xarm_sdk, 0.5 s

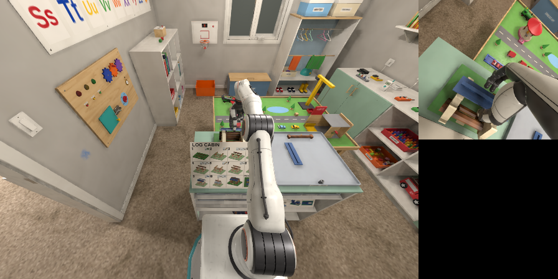R 766 -20 143, -57 1 -82, 82 -3 -57, 65, tips 21 23 177, 34 109 178, 9 109 178, -14 57 93, -31 56 83. Base. Head 0 48. Camera 23 156 842, 67 0 -74, 0 -100 0
arm.set_servo_cartesian([766.3, -19.7, 143.5, -145.3, 0.4, 88.1])
arm.set_gripper_position(404)
arm.move_thumb(21.1, 23.1, 176.9)
arm.move_index(33.7, 109.3, 178.2)
arm.move_middle(9.3, 109.0, 178.0)
arm.move_ring(-14.3, 57.4, 93.3)
arm.move_little(-30.9, 56.2, 83.2)
base.move(0.0, 0.0, 0.0)
head.move(0.0, 47.9)

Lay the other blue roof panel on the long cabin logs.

arm.set_servo_cartesian([769.3, -22.8, 185.1, -157.1, 0.0, 87.9])
arm.set_gripper_position(403)
arm.move_thumb(20.8, 23.2, 176.9)
arm.move_index(33.7, 109.7, 178.2)
arm.move_middle(9.2, 109.5, 177.9)
arm.move_ring(-14.3, 57.0, 93.3)
arm.move_little(-30.2, 55.7, 84.3)
head.move(-0.1, 47.9)
